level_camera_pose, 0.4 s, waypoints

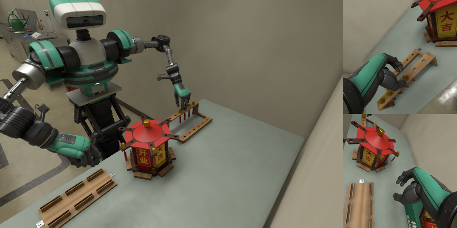R -280 451 401, 0 100 2, 97 -1 23, 28, tips 15 25 124, 24 68 125, 6 68 125, -10 40 66, -21 40 60. L 49 553 916, 0 100 -1, -54 1 84, 31, tips 15 -24 125, 24 -70 125, 7 -69 125, -10 -40 66, -21 -39 60. Base. Camera 689, 0 55 83, 100 1 0
R430613350500600502597499523028t500500500i500500500m500500500r500500500l500500500 L512638479500600499446501584031t500500500i500500500m500500500r500500500l500500500 B500500500

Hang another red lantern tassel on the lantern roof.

Rr500501499 L513645480500600499445501584031
